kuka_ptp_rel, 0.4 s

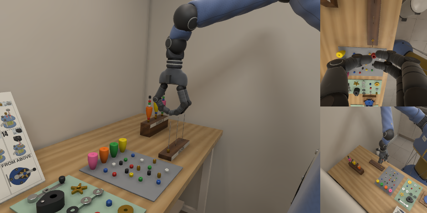R joints 130 19 -121 113 -61 29 -28, 668 -20 189, -1 0 -100, -88 -48 1, 4, tips 0 -15 159, 15 13 160, -15 10 159. Torso joints 626. Base. Camera 44 453 393, 81 -55 -22, -54 -84 7

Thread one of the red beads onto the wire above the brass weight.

PTP_REL {A1 -0.37, A2 0.28, A3 -0.88, A4 -0.23, A5 0.40, A6 -0.56, A7 -0.73}
GRIP(2.2)
